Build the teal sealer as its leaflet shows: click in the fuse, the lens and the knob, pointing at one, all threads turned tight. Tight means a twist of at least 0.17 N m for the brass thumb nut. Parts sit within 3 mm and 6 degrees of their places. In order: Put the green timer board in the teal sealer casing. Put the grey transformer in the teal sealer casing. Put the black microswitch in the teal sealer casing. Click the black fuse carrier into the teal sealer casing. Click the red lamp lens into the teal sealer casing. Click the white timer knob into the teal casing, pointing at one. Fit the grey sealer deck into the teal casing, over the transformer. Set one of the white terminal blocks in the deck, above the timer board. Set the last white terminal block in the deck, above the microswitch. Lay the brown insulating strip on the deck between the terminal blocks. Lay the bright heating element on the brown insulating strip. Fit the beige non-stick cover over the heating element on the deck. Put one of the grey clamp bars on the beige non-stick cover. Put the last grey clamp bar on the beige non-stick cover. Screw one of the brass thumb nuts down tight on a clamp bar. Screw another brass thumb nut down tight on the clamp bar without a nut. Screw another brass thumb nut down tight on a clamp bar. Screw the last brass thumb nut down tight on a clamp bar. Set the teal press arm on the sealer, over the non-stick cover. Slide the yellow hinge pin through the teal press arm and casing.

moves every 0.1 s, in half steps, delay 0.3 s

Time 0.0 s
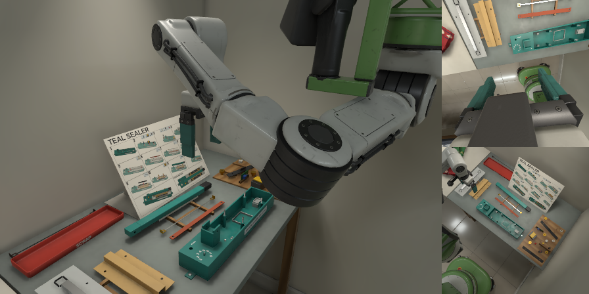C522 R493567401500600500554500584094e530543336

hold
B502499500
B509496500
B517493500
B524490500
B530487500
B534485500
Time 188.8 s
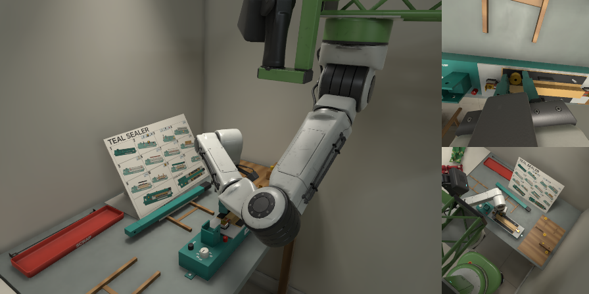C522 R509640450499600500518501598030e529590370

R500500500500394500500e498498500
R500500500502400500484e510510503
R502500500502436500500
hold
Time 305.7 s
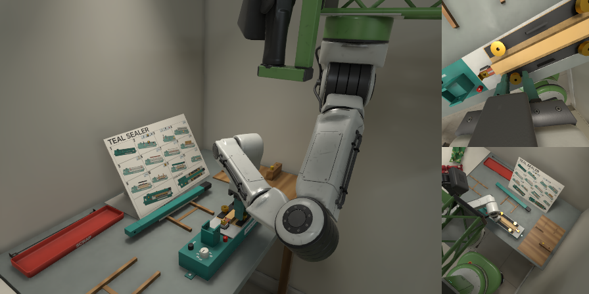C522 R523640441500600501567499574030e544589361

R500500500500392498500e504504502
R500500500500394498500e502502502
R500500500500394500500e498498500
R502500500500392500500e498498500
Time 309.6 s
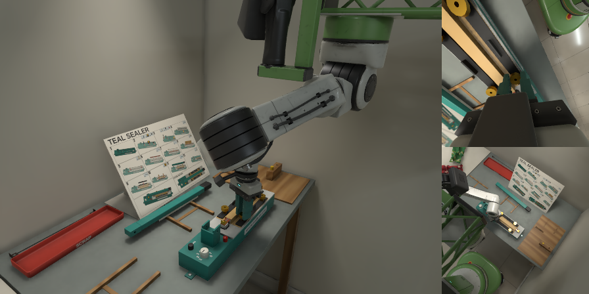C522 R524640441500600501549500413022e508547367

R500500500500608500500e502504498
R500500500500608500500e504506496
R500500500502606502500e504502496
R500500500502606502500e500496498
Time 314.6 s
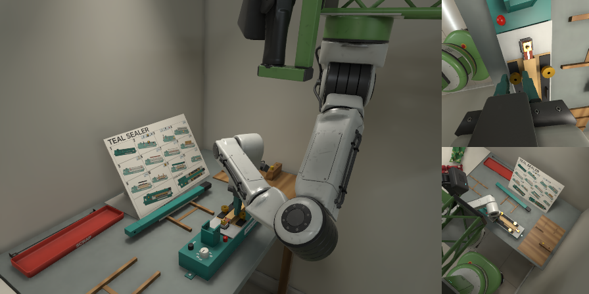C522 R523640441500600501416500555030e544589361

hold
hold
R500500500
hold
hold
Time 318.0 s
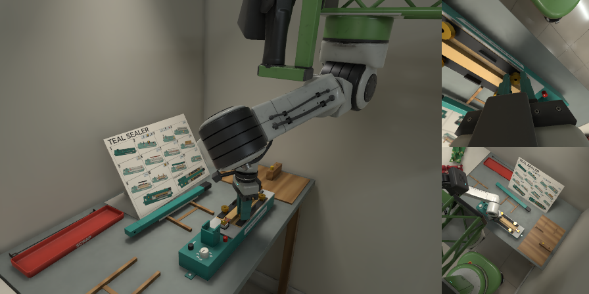C522 R523640441501600500520500402022e508547367

R500500500502608500500e504502498
R500500500500608500500e498498502
R500500500500606500500e498498502
R500500500500600502510e500500498
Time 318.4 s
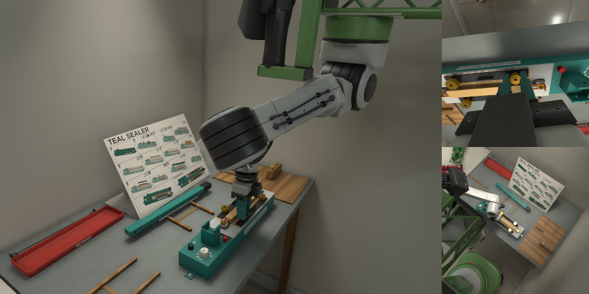C522 R523640441500600501444501417022e508548367

R500500500500564502508e502504498
R500500500500524500500
hold
hold
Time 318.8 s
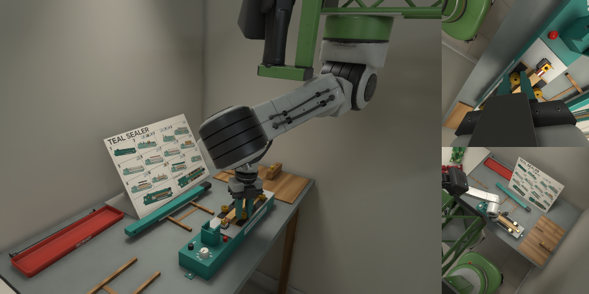C522 R524640441500600501403500475022e508547367

hold
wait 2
R500500500500456500500
R500500500500414500500e542556470
R502500500500394500500
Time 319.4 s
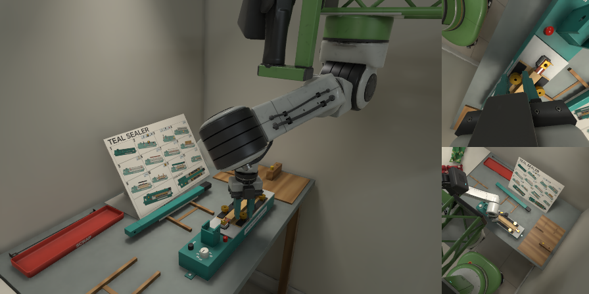C522 R523640441500600501402500479030e508548367

R502498502500394500500
R500498500500394498500e559570477
R500500500500394500500
R500500500500394500500
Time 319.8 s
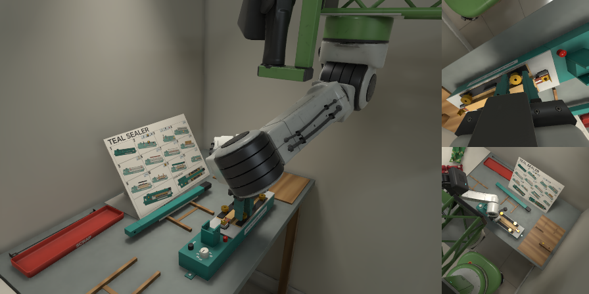C522 R524640441500600501431501428030e515557362

R500500500500394500500e564572496
R500500500498394498500
R502500500498394498500
R500500500498394500500e565570512
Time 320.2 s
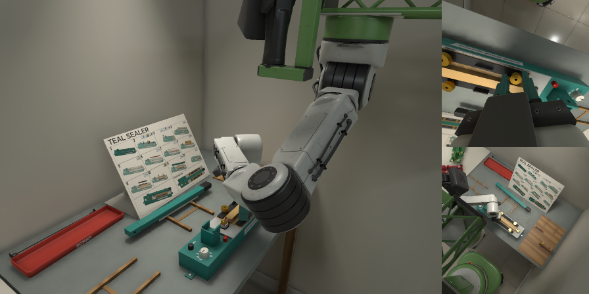C522 R523640441500600501502501400030e527571358

R500500500500394500500e555556513
R500500500500394500500e525526509
R500500500498394500500e502504502
R502500500498392498500e496498502
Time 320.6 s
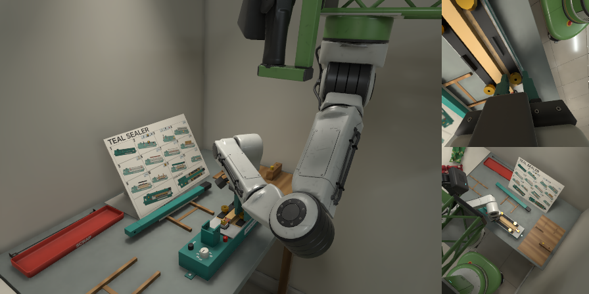C522 R524640441500600501572500431030e541586360

R502500500500400498500e498498500
R500500500500438500500
R500500500500476500500e498500500
hold
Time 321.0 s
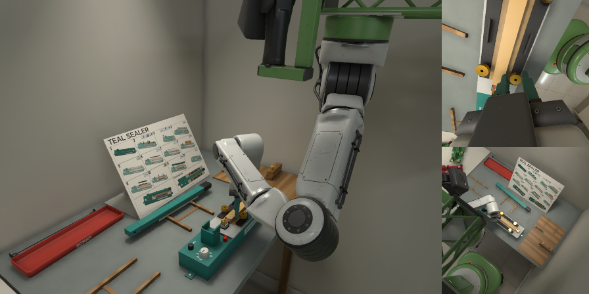C522 R524640441501600501600499502030e545589361

hold
R500498500500458500500e504504502
R500498500500414500500e504502502
R500500500500396500500e500498502
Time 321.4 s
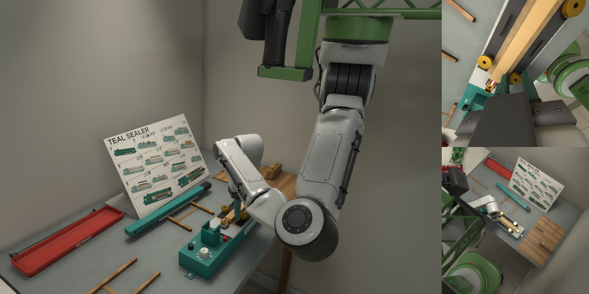C522 R524640441500600501598499521030e544589361

R500500500500394498500e498498500
R500500500500392498500e498498500
R500500500500392500500e498498502
R502500500500394500500e504504502
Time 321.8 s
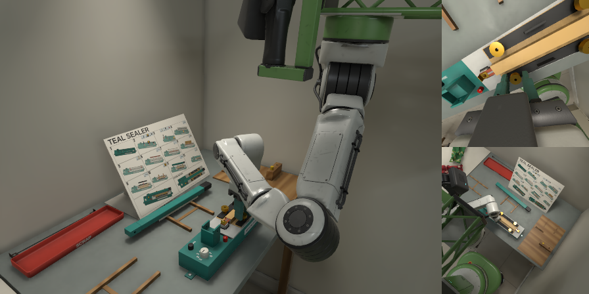C522 R523640441500600501569499572030e545590361

R502498500500394498500e506506502
R500498500500394498500e502502502
R500500500500392500500e498498500
R500500500500392500500e498498500
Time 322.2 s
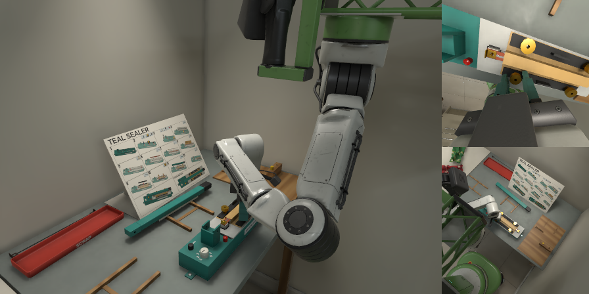C522 R524640441500600501498499600030e545590361

R500500500500400498484e500500500
R500500500500438498500e500500500
R500500500500476500500
hold
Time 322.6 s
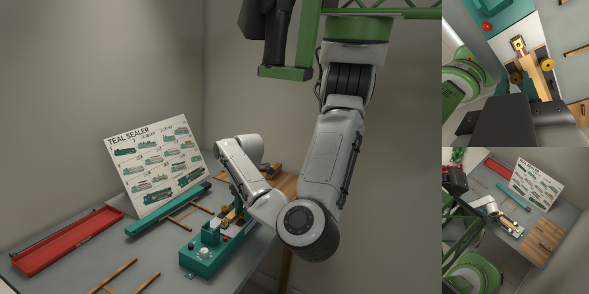C522 R524640441500600501428499569030e545590361

hold
hold
hold
hold
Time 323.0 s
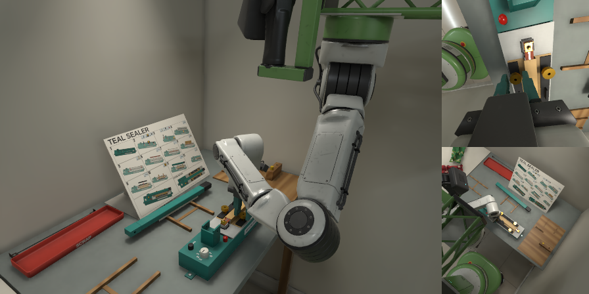C522 R524640441500600501416500554030e545590361

hold
R500498500500544500500
R500498500500588500500
R500500500500606502500
R500500500500606502500
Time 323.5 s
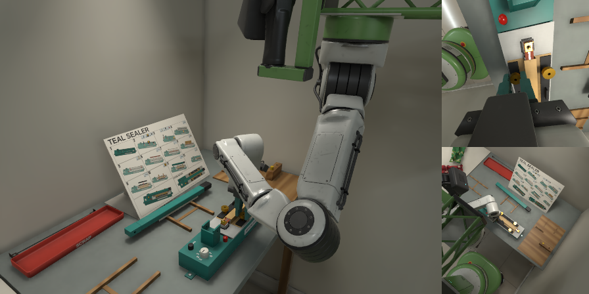C522 R524640441500600501418500557022e545590361

R500500500500606502500e430424498
R500498500500606502500
R500498500500608502500
R500500500500608502500
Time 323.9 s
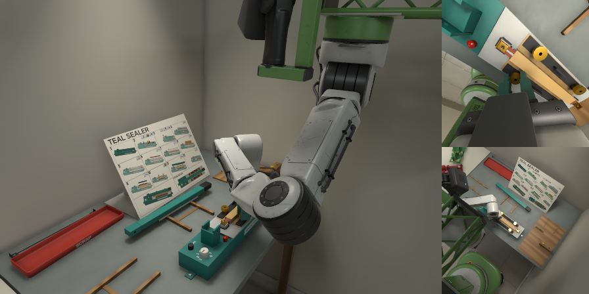C522 R524640441500600501480499598022e533577358

R500498500500606502500
R500498500500606502500
R500498500500606502500
R500498502500606502500e460450528
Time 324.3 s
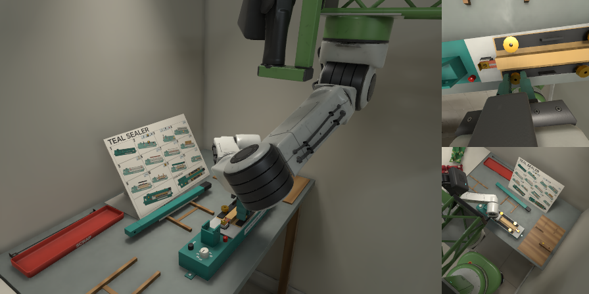C522 R524640441500600501556499583022e519562360

R500498502500606502500e475468519
R500498502500606502500e490488507
R500498500500606502500e498498502
R500498500500600502500e504506496
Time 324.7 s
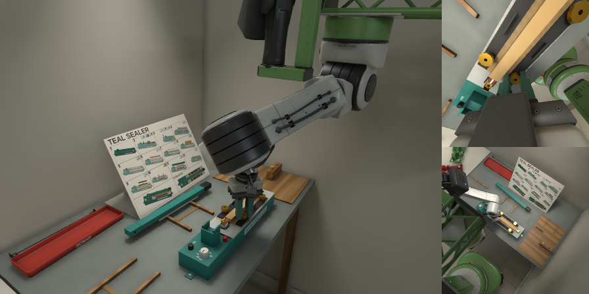C522 R524640441500600501598499520022e509549366

R500498502502564502500e506506494
hold
hold
R500498502500500500500
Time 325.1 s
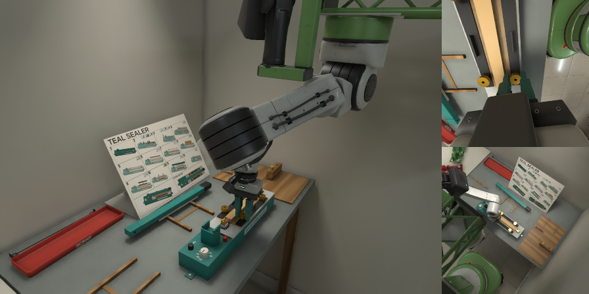C522 R523640441501600500586500449022e508548367

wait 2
R500498500502542500500e504502500
R500498500502586502490e502500502
R500498500502604502500e504502498
R500498502502606502500e500498502
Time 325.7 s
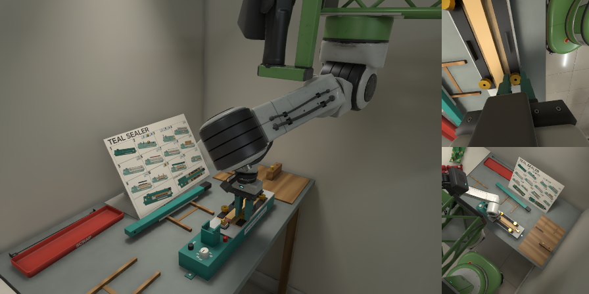C522 R523640441500600500584500445022e508548367

R500498502502606502500e502500498
R500498502502608502500e502500500
R500498500502606500500e502498498
R500498500502606500500e504500496
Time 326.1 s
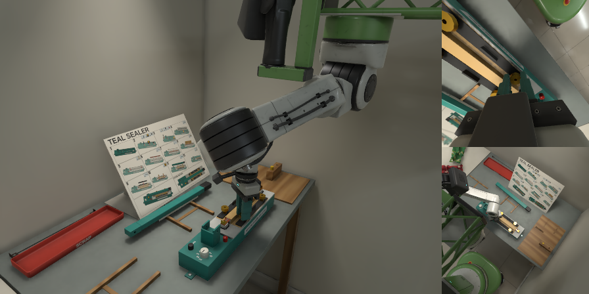C522 R523640441500600500530500404022e508548367

R500498500502608502500e504502498
R500498500502600502500e504502498
R500498500500564500500e502502498
R500498500500526500500
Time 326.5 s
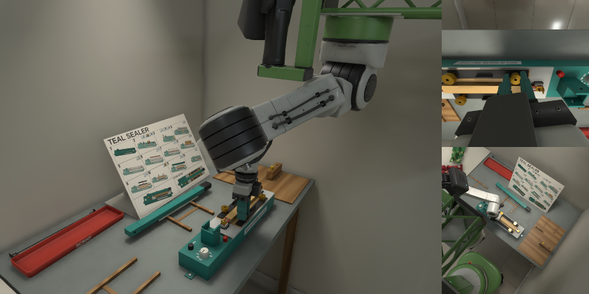C522 R523640441500600500454501411022e508548367

hold
hold
R500498500500502500510
hold
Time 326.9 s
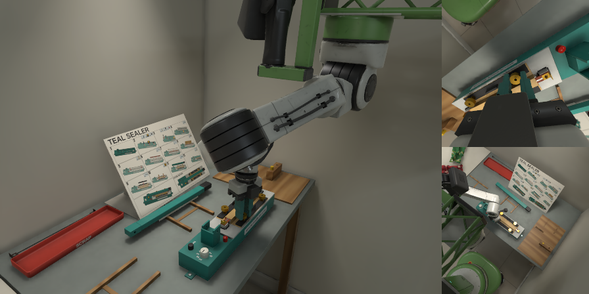C522 R523640441500600501418501442022e509548366

hold
hold
hold
hold
hold
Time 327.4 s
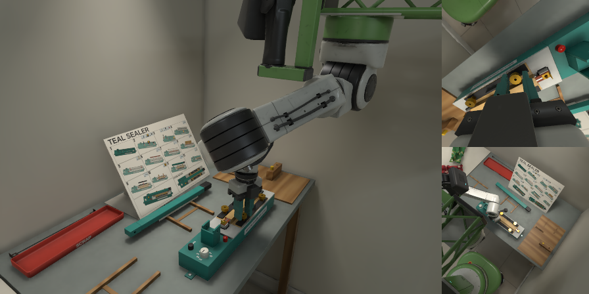C522 R523640441500600501418501443032e509548366

hold
R502486500
R500470500500498500509e509494488
R488450501500492500500e517494479
R472442500500480500500e528504472
R440458501500460500500e525512477
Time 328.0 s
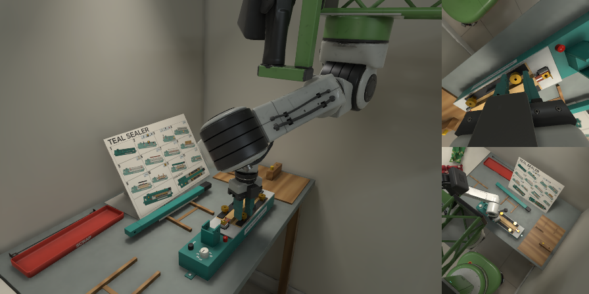C522 R524639441500600501418501443032e508547366

R414484501500442500500
R400498502500432500500
R398500502500430500500
R398500502500430500500
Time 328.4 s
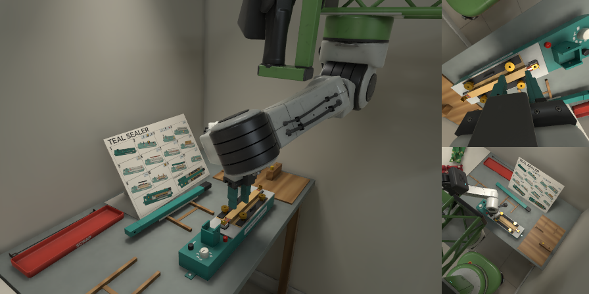C522 R517629441500600501428501431041e513548361

R398500502500430500500
R398500500498432500500
R400500502500432500500
R400500502500432502500
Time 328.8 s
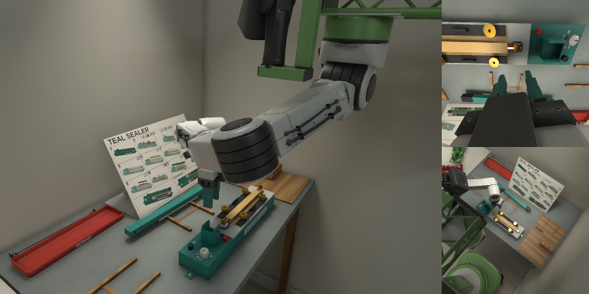C522 R495629442500600501470501405041e513551362

R400500502500432502500
R398500502500432502500
R398500502500432502500e469502544
R402500500498432500500
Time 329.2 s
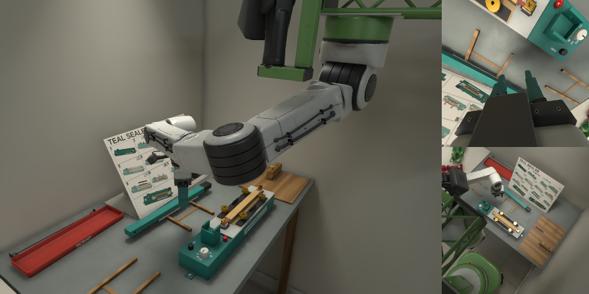C522 R474629442501600500521500402041e509555368

R408504501498436500500
R438526502500456502500
R468548502500480502500
R490546499500494502500
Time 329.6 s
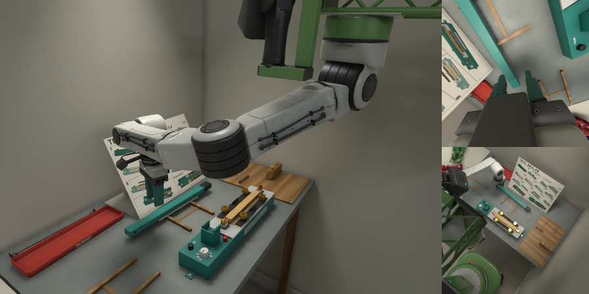C522 R452629442501600500566500425041e502556378

R498530500
R500512500
hold
R500500500
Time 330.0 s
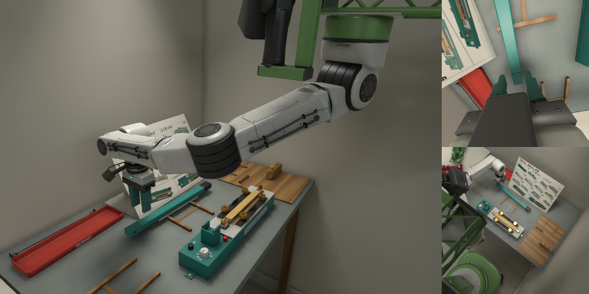C522 R443637442501600500580499440041e500561384

hold
hold
hold
R507502510
R517504523
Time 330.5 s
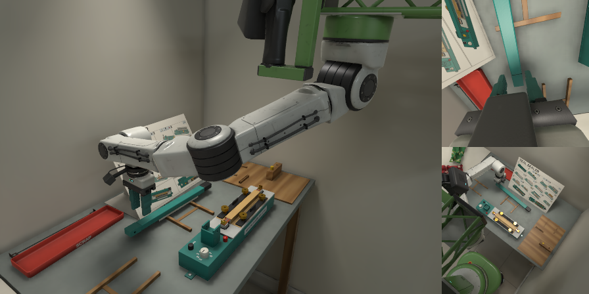C522 R443638442500600500580500440041e500562385

R532510540e495504510
R543512555e493506516
R550514565e493512524
R554516569e494516528
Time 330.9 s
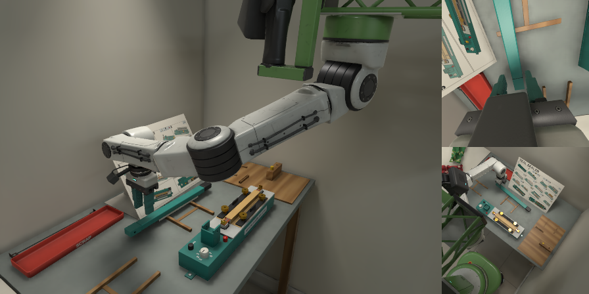C522 R446639445500600500580500440041e500563385

R554518569e494516530
R552518567
R547516559
R539518550
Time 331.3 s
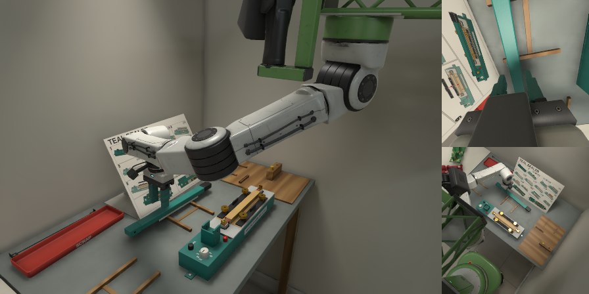C522 R456643459500600500580500440041e499565390

R524526531
R511532515
R504528504
R504522502500500500460
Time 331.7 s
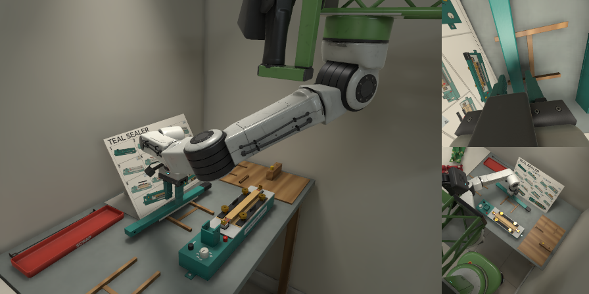C522 R465647471500600500580500440041e498569396

R500512500
hold
hold
hold
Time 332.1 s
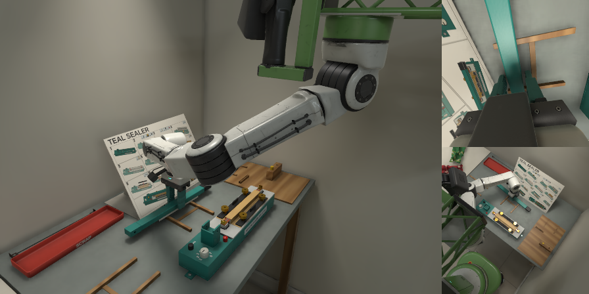C522 R466652472500600500580500440041e498572399

hold
hold
hold
hold
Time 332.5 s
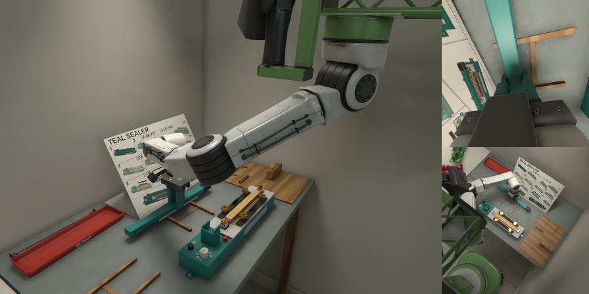C522 R466653472500600500580500440030e499572399

R500486500
R500468500
R500438500e489466487
R502414498e485454485
R506396498e485446481
R516394497e487448479
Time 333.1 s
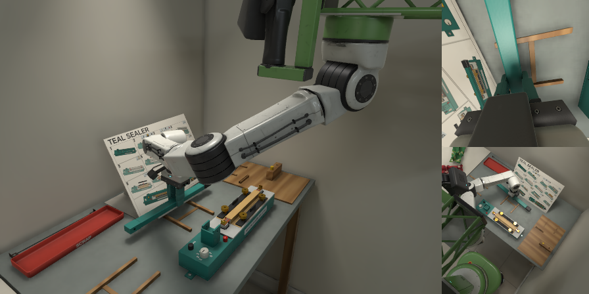C522 R466648472500600500580500440029e498571398

R543406490500498500500e496456472
R573428482
R595458477500496498500
R606484476
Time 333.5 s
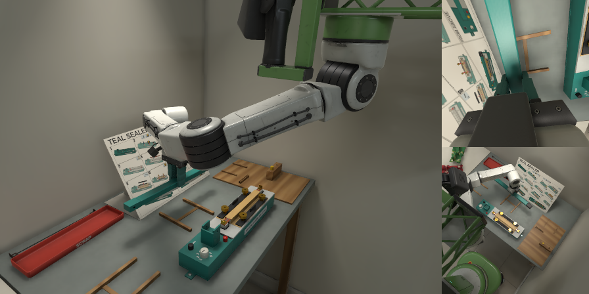C522 R468627471500600500580500440029e495561394

R612496476500496498500
R614498475500496500500e522514469
R614500475498496500500e517512475
R612500474498496498500e515512481
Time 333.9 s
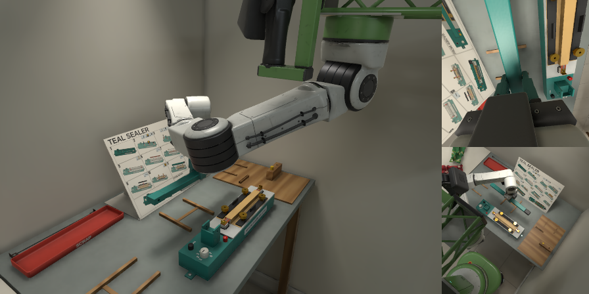C522 R489620467500600500582501442029e498558385

R610504476500496498500
R601512478500496498500
R569530484
R535548492
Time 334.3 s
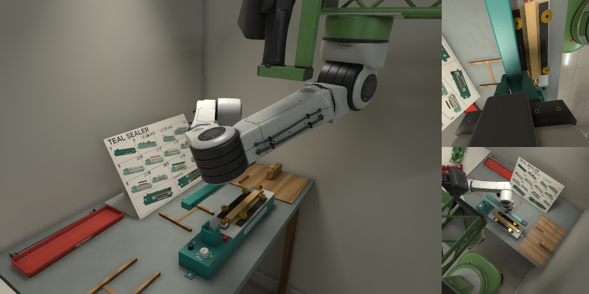C522 R512620462499600500584500445029e503561380

R512544499
R504528500
R500512500
hold
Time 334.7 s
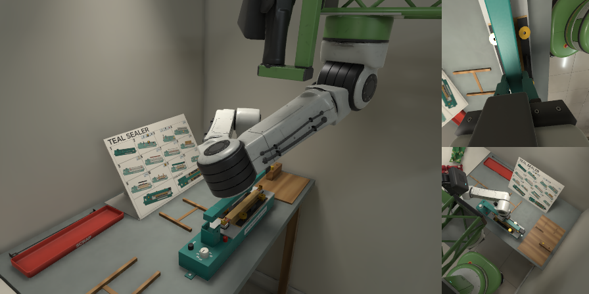C522 R525627459500600500584500446029e506567378

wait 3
R502502502
R502506504
R502508504
R500508500
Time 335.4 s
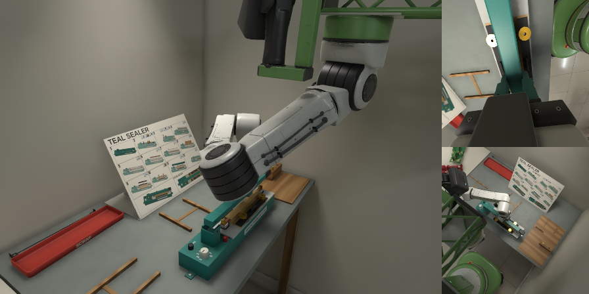C522 R525630459500600500584500446029e507569378

R500508500
R500508500
hold
hold
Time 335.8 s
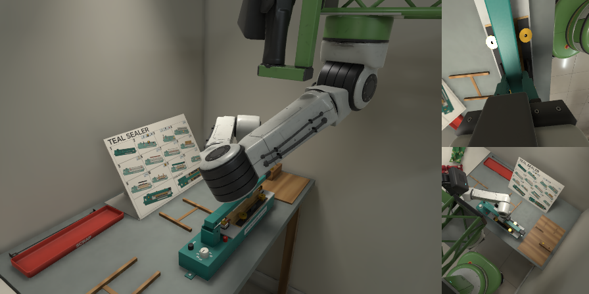C522 R525632459500600500584500446029e508570378

hold
R500506500
R500516500
R500518498
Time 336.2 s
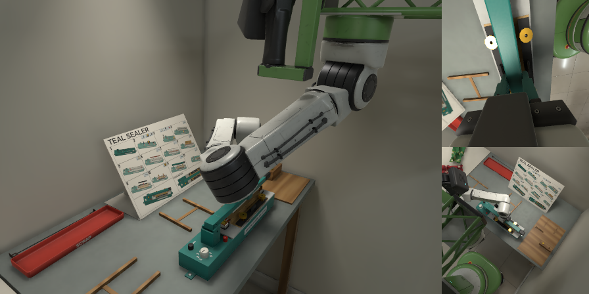C522 R525633459500600500584500446029e508571378

R500514496
R498508494
R496502494
R496498496
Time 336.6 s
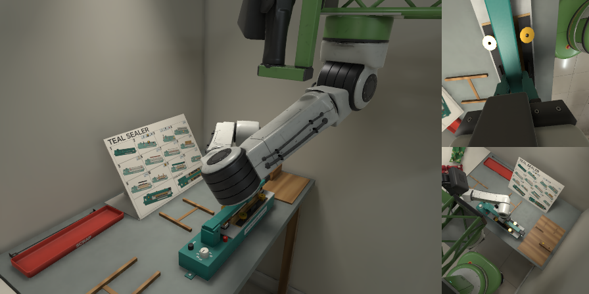C522 R525636459500600500584500446029e509572378

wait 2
R500498500
R502498502
hold
R500500502
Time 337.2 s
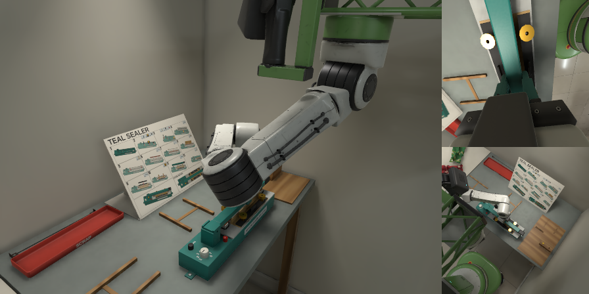C522 R525637458500600500584500446029e509571377

hold
R500500500
hold
hold
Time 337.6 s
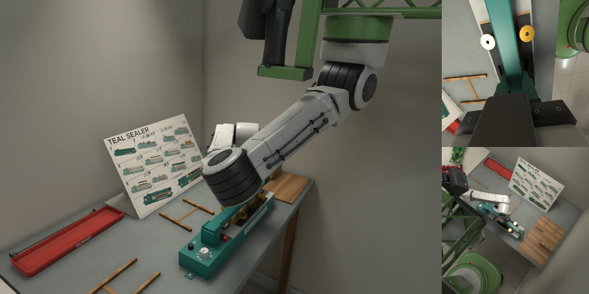C522 R525637459500600500584500446029e509572378

R502502500500500500510
R502502500500500500508
hold
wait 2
R500498500
